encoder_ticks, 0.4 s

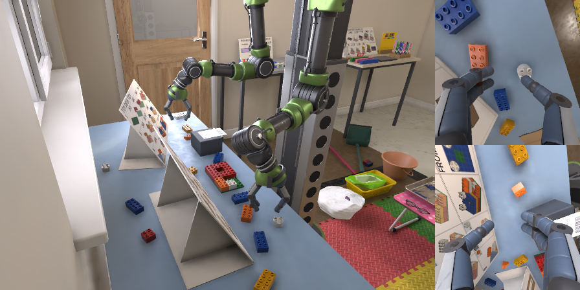R joints 1 -18 118 -13 -62 -160, 414 -249 135, 0 0 -100, -94 33 0, 46, tips 0 -32 145, 12 31 146, -12 31 147. L joints 21 -7 96 -36 -108 -65, 339 385 63, 0 0 -100, -79 62 0, 46, tips 0 32 145, 12 -31 146, -12 -31 146. Torso joints 705. Base. Camera 784 962 660, -37 -80 -47, -91 42 1
2059,1845,3389,1900,1343,233,46,0,-32,145,12,31,146,-12,31,147,2291,1973,3137,1643,815,1304,46,0,32,145,12,-31,146,-12,-31,146,705,0,0,2048

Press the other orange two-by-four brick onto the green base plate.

2054,1838,3397,1895,1342,238,45,0,-31,145,12,30,146,-12,31,147,2296,1968,3142,1644,819,1301,46,0,32,145,12,-31,146,-12,-31,146,705,45,-39,2048
